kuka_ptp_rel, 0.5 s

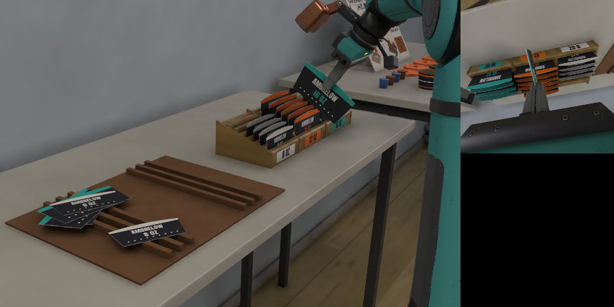R joints 64 4 95 31 68 -71, 457 -578 148, 53 -2 -85, 4 100 0, 0. Camera 16 602 430, 48 -81 -34, -86 -51 2

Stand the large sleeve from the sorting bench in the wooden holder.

PTP_REL {A1 -5.29, A2 12.17, A3 -20.94, A4 -17.43, A5 15.81, A6 -25.52}
